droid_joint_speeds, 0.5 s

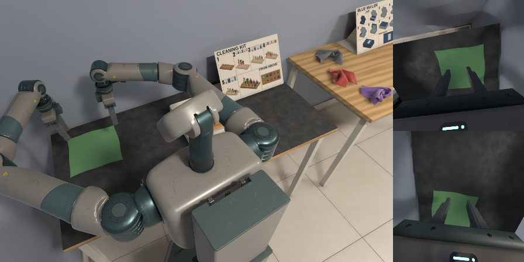R joints 93 -2 -81 66 -90 96 -14, 657 120 970, 0 7 -100, -99 14 1, 50. L joints 96 45 -88 81 -83 95 -62, 686 334 969, -1 -7 -100, 99 -14 0, 51. Torso joints 635. Base. Camera -279 200 1810, 58 -32 -75, -52 -85 -4

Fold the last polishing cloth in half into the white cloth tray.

[0.01, -0.16, -0.01, -0.24, -0.01, -0.02, -0.08, 0.61, 0.01, 0.04, -0.04, -0.10, 0.00, -0.01, -0.14, 0.61, 0.005, 0.000, 0.000, 0.000]
